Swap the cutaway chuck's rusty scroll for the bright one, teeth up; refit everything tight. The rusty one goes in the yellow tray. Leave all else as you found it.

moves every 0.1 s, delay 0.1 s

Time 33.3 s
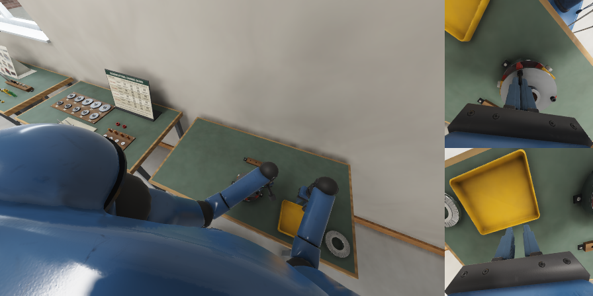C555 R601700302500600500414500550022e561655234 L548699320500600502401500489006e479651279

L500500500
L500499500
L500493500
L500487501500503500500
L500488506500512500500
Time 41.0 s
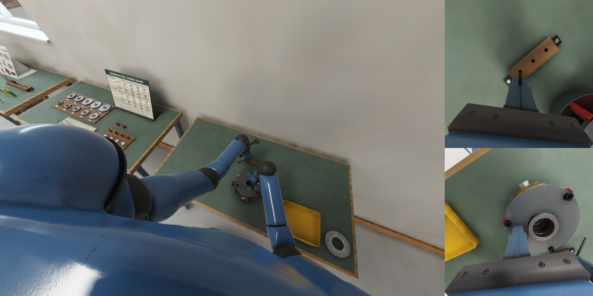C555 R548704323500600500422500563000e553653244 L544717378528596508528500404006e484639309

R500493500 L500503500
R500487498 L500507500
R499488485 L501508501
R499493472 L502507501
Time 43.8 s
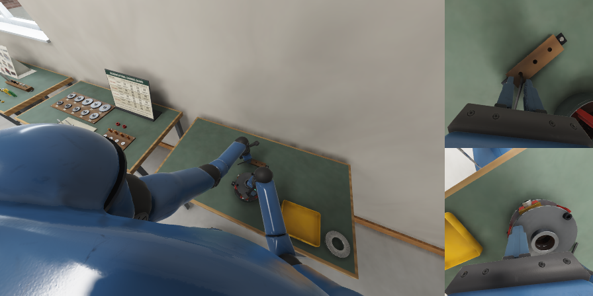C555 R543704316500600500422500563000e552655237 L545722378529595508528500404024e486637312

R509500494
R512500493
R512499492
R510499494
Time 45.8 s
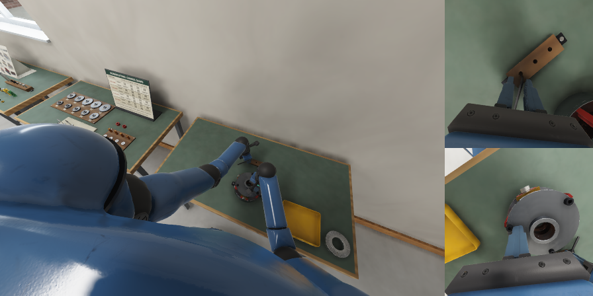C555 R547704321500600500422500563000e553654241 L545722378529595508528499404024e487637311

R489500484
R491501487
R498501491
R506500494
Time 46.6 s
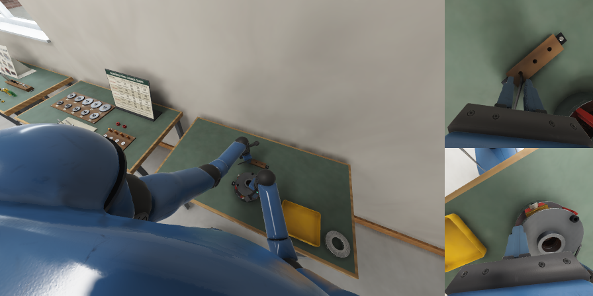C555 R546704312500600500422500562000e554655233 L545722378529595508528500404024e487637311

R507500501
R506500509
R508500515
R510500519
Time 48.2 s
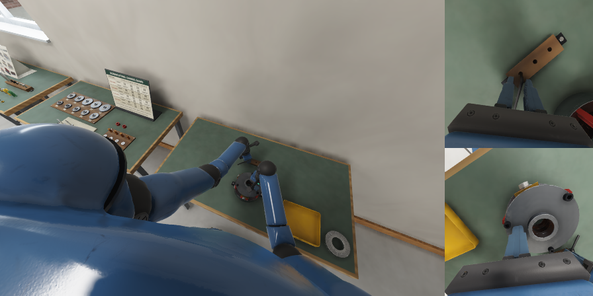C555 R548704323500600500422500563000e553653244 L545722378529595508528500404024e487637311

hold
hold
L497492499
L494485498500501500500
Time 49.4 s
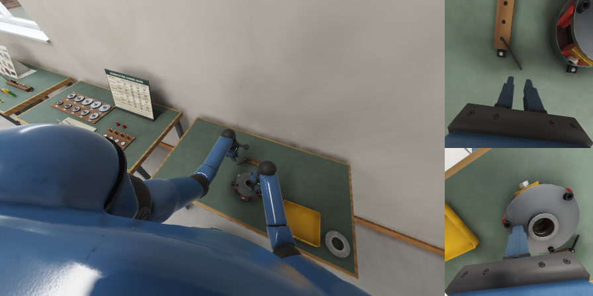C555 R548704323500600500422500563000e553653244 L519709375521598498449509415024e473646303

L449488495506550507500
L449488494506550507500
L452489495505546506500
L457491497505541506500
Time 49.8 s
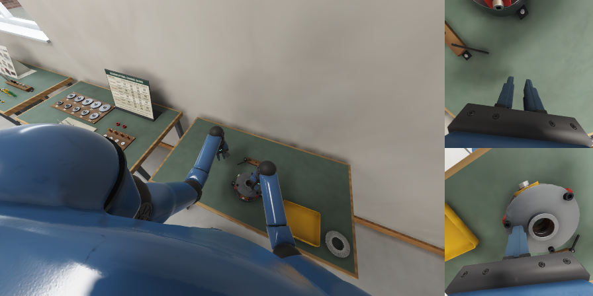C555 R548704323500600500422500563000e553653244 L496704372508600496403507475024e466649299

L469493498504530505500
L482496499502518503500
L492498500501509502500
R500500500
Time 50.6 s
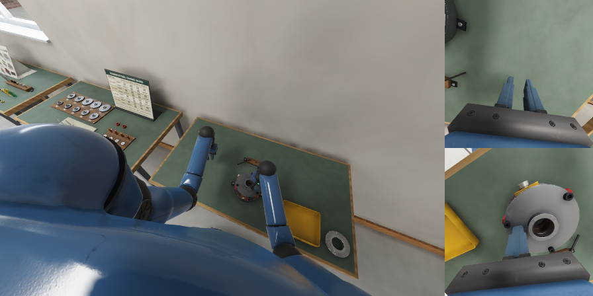C555 R548704323500600500422500563000e553653244 L481700371500600500403500524024e462651294

R499488501500502500500
R497488506500510500500
R494492512500520500500
R490496519500531500500
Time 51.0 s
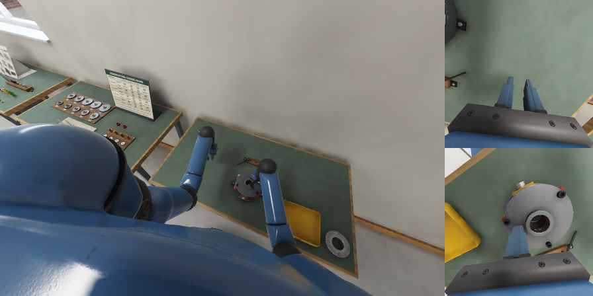C555 R548700325500600500427500568000e553653246 L481700371500600500403500523024e463651294

R487498524500540500500
R485499527500544500500
R486501527500544500500
R489504522501536500500
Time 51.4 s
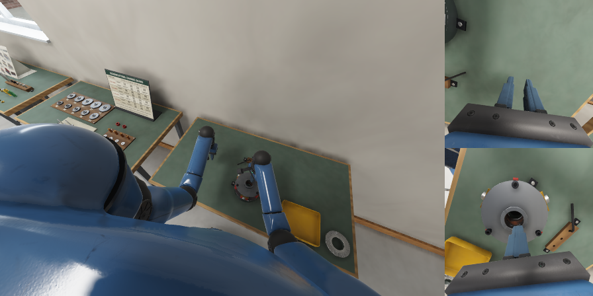C555 R542699335500600500475501597000e551649256 L481700371500600500403500523024e463651294

R492508515501525500500
R496510507500514500500
R500510502
R507506501
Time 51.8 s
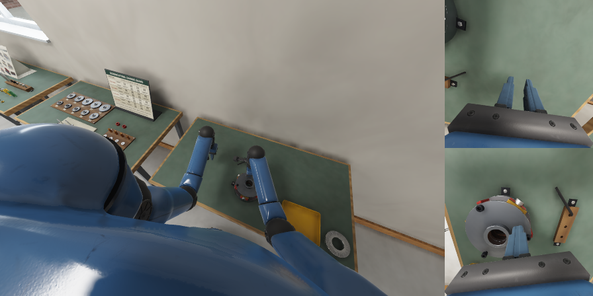C555 R539703342500600499515501599000e549646263 L481700371500600500403500523024e463651294

R513502502
R517500500
R523500499
R523500500
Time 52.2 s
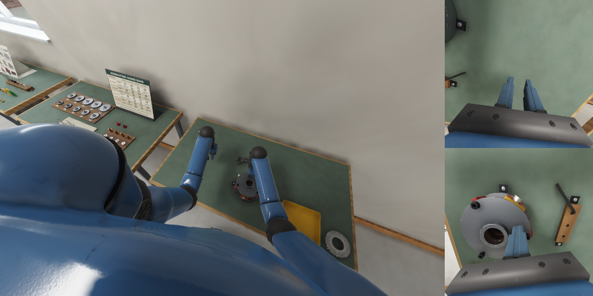C555 R543704342500600499515501599000e551646263 L482700372500600500403500523024e464651294

R518501500
R510501504
R502501508
R500501512
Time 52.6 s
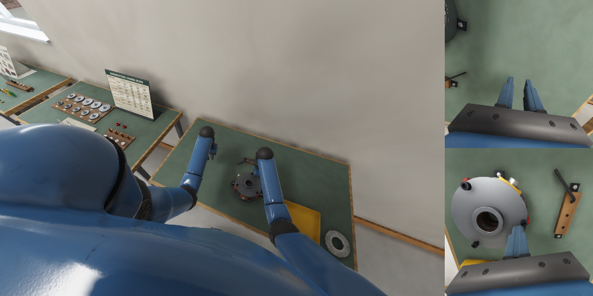C555 R549704342500600499515501599000e552646262 L481700371500600500403500523024e462651294

R501501516
R502501516501500500500
R501501514
R496501508
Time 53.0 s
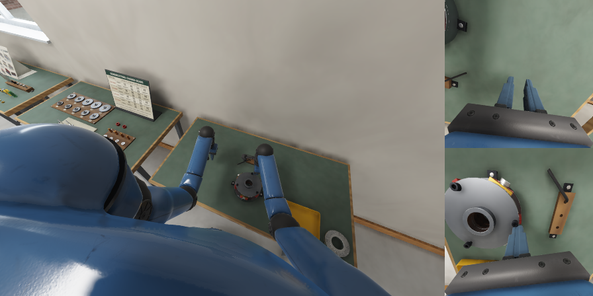C555 R550704347500600499515501599000e553644268 L481700372500600500403500523024e463651295

R489500502
R484500499
R480499499
R481499500
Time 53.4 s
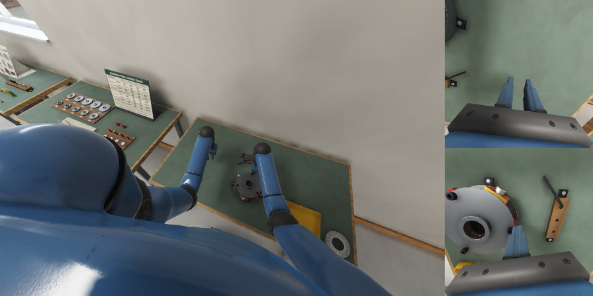C555 R547704348501600500516500599000e551643268 L481700371500600500403500523024e462651293

R485500501
R491500497
R498499492
R500499488
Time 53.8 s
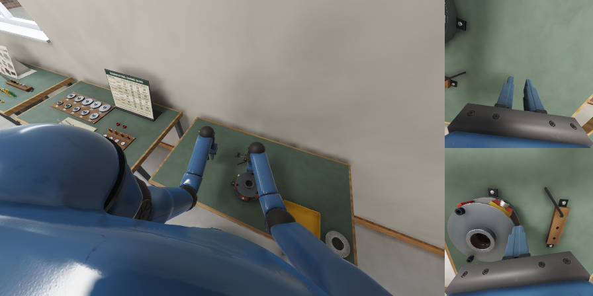C555 R541704349500600500515500599000e549642269 L481700371500600500403500523024e463651294

R499500486
R498501486
R499500489
R503499495
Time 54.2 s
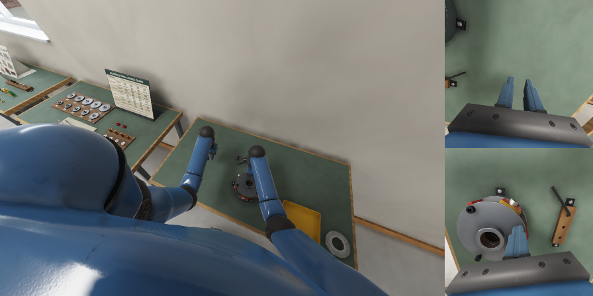C555 R540704344500600500515500599000e549645264 L481700371500600500403500523024e463651294

R510500499
R517500499
R522501500
R520501500
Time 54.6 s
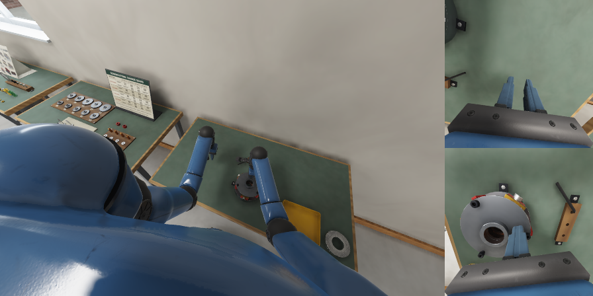C555 R544704342500600499515501599000e552646263 L482700372500600500403500523024e464651295

R516501499
R510501503
R502501509
R499500512
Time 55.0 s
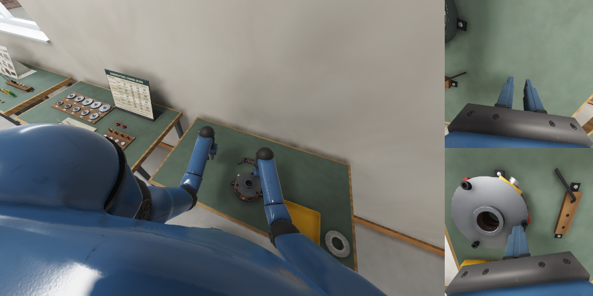C555 R549704341500600500515500599000e552647262 L481700371500600500403500523024e462651294

R500499514
R501499514
R500499511
R496500506
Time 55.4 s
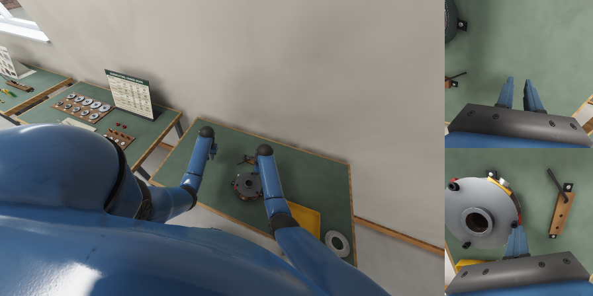C555 R550704347500600500515500599000e552644267 L481700372500600500403500523024e462651294

R489499502
R482499500
R479500500
R480500500
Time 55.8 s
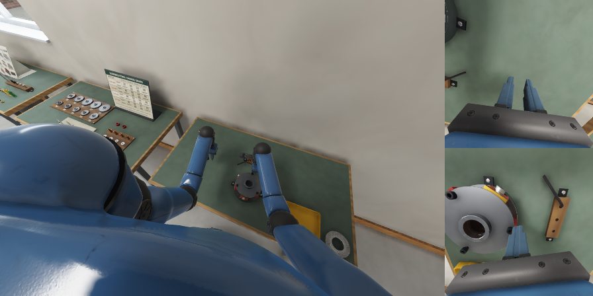C555 R546704348501600500515500599000e551643268 L481700371500600500403500523024e462651293

R484500500
R492500496
R499499493
R500500489
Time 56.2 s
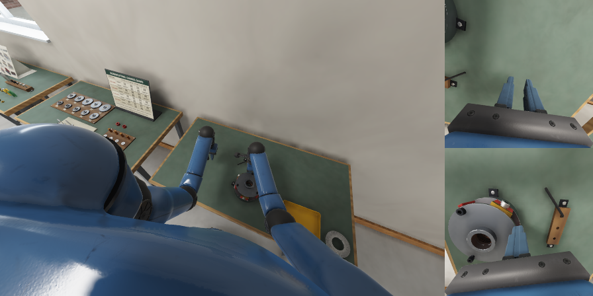C555 R541704349501600500515500599000e549642269 L482700371500600500403500523024e463651294

R499500486
R498501486
R498500489
R503499495 L500499499
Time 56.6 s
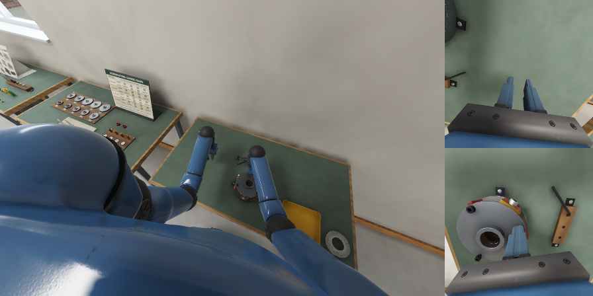C555 R540704343500600500515500599000e549645264 L481700371500600500403500523024e463651294

R510500499
R516500500
R520500500
R518500499
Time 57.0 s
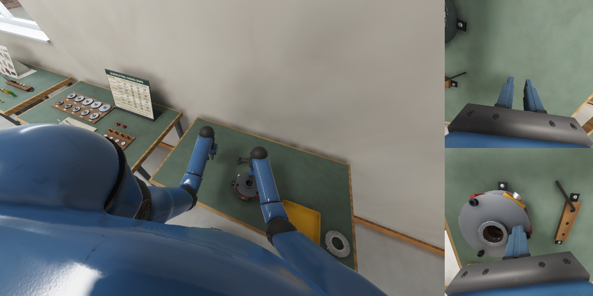C555 R544704342500600499515501599000e551646263 L482700372500600500403500523024e463651295

R513500499
R507500503
R501500508
R500500512
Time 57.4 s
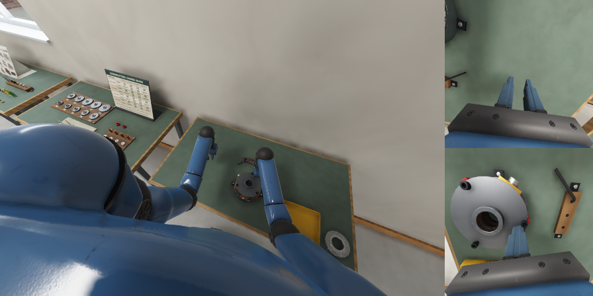C555 R549704341500600500515500599000e552647262 L481700371500600500403500523024e462651294

R501500514
R502499514
R503499512
R503500506
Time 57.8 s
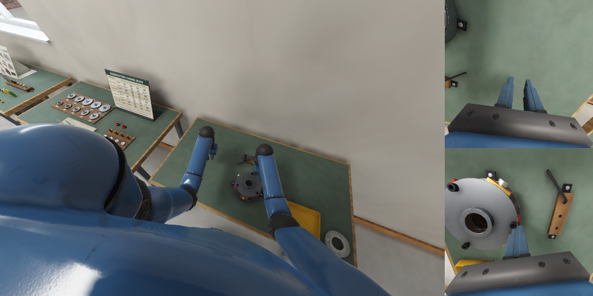C555 R550704347500600500515500599000e552644267 L481700371500600500403500523024e462651294

hold
R501500499
hold
R500498500
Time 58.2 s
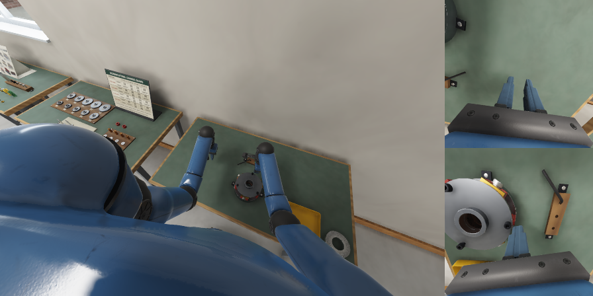C555 R551704348500600500515500599000e553643268 L481700371500600500403500523024e463651294

R499492500
R498487499500497500500
R493488493500488500500
R487493486500477500500
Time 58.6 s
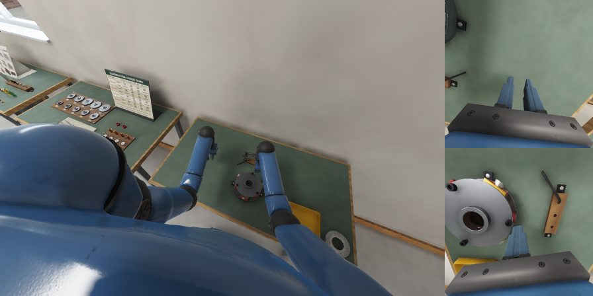C555 R551701348500600500514500599000e553643268 L481700371500600500403500523024e463651294

R480496479500466500500
R475499473500457500500
R472500471500452500500
R472500471500450500500
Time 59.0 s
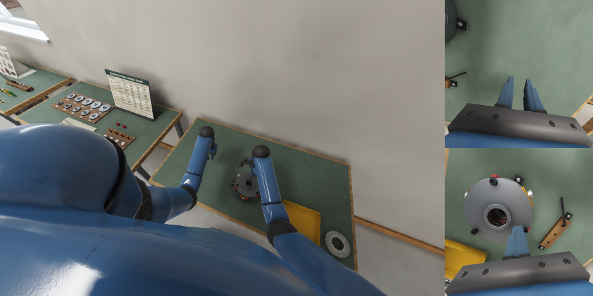C555 R542699340500600500465500594000e550647260 L481700371500600500403500523024e463651294

R472500471499450500500
R473501472499452500500
R477504476499459500500
R483508482500469500500
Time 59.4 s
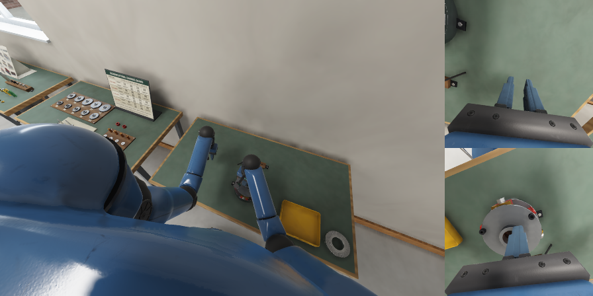C555 R530699327500600500410500543000e548651250 L481700371500600500403500523024e463651294

R490511490500483501500
R497511497
R499507507
R498502514
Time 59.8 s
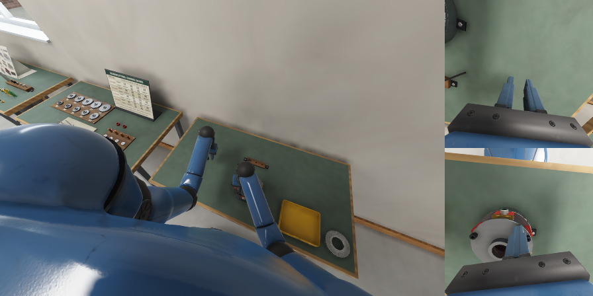C555 R525704322500600500401500515000e547652246 L481700371500600500403500523024e463651294

R499500518
R500500522
R501500523
R501500518
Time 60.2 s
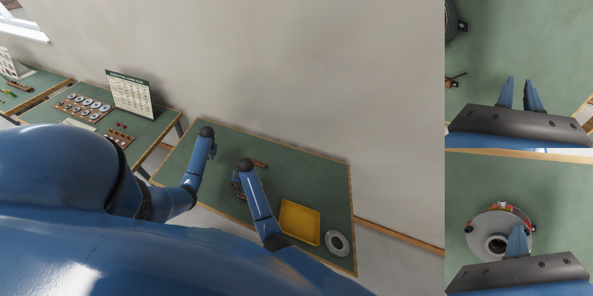C555 R525704329500600499401500515000e546650253 L481700372500600501403500523024e462651295

R496500510
R492501503
R489500499
R487499499
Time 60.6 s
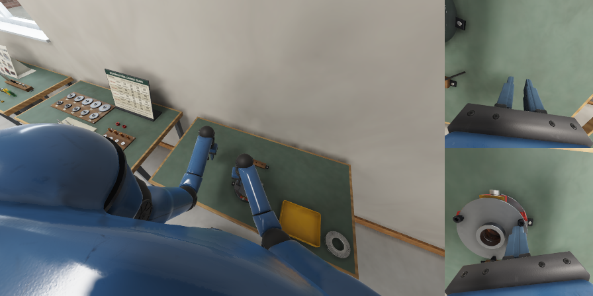C555 R524704332500600500401500515000e545649254 L481700371500600500403500523024e463651293

R488499500
R491500500
R494500496
R498499490
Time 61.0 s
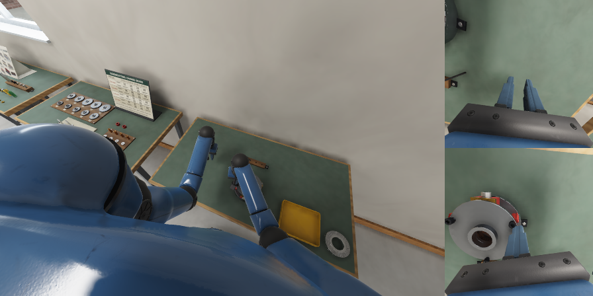C555 R519704333500600500401500515000e543648257 L481700371500600500403500523024e462651294

R499500483
R500500478
R499500479
R499500484
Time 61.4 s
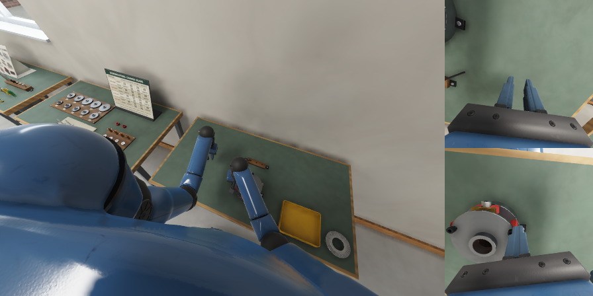C555 R519704327499600501401499515000e545650251 L482700371500600500403500523024e463651293

R504500492499500499500
R508500499
R511500501
R513500500
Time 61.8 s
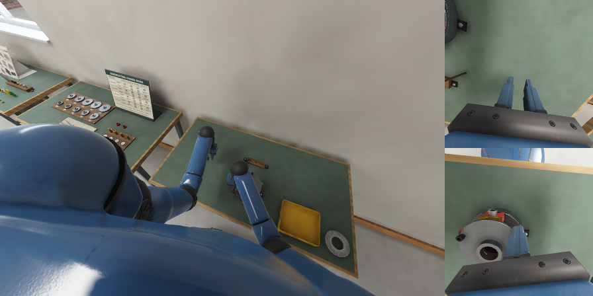C555 R519704324500600500401500515000e545651249 L481700371500600500403500523024e462651294

R514501499
R512500499
R507500499
R502500499
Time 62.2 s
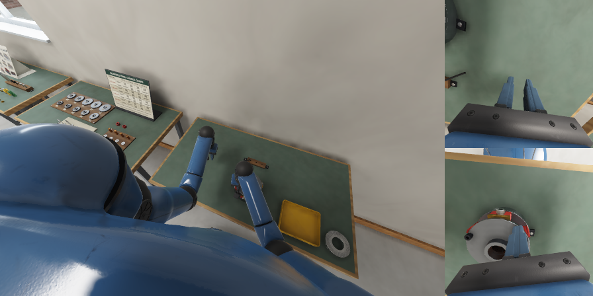C555 R524704323500600500401500515000e547652247 L481700371500600500403500523024e463651294

hold
hold
hold
hold
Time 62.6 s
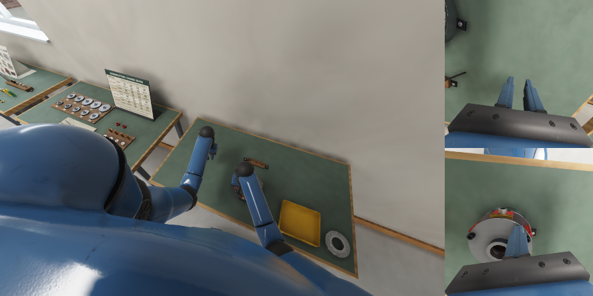C555 R525704323500600500401500515000e547652246 L481700371500600500403500523024e463651294

R500500506
R500500512
R501500518
R500500523
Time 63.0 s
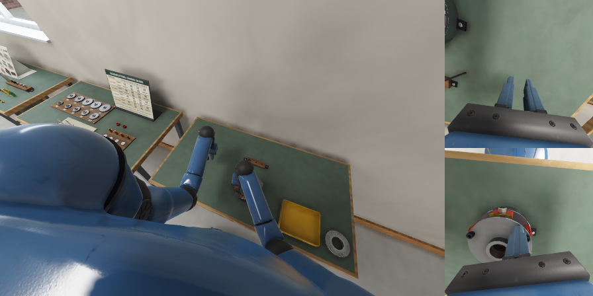C555 R525704324501600499401501515000e546652249 L481700372500600500403500523024e462651295

R501500521
R500500516
R496500508
R492500501
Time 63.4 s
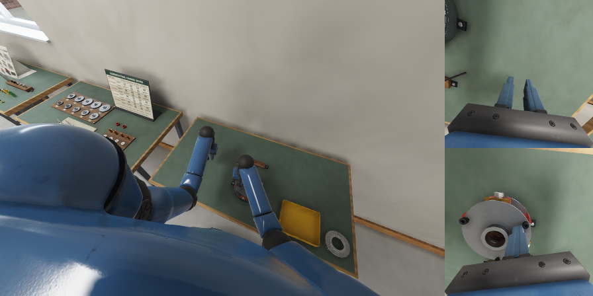C555 R526704332500600500401500515000e546649254 L481700371500600500403500523024e462651294

R489499499
R487499500
R486500501
R489500500
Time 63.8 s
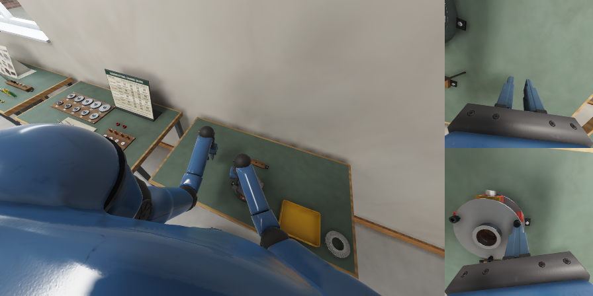C555 R522704333500600500401500515000e544648256 L481700371500600500403500523024e462651294

R494499496
R499499490
R500500484
R500500479
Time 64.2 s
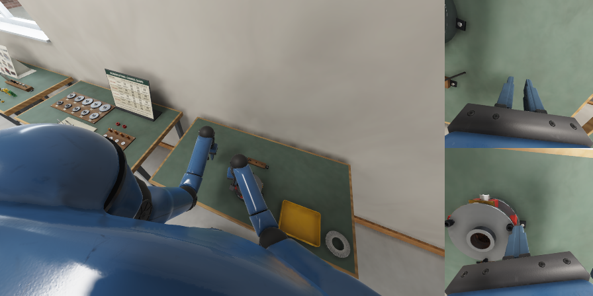C555 R519704331500600500401500515000e544649255 L482700371500600500403500523024e463651294

R499500480
R499501484
R503501491
R508500498
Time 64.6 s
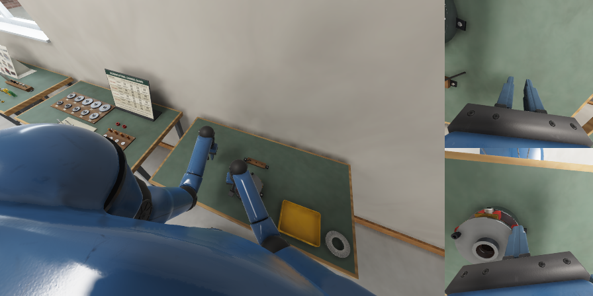C555 R518704325500600500401500515000e545651249 L481700371500600500403500523024e463651294

R512500501
R514500500
R514500499
R511500499
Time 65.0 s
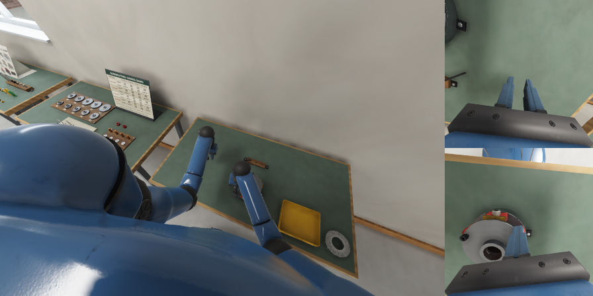C555 R522704323500600500401500515000e547652248 L482700371500600500403500523024e463651294

R505500504
R501500510
R500499516
R499500519
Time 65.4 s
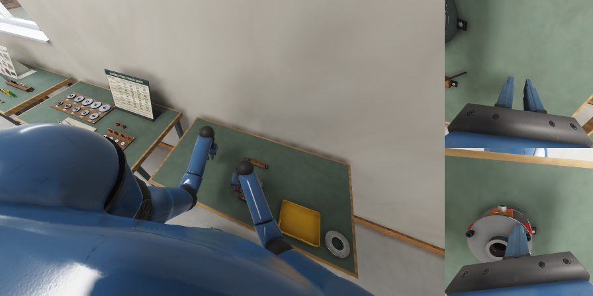C555 R525704325500600500401500515000e546651248 L481700371500600500403500523024e462651294

R500500518
R501500514
R497499507
R492499500
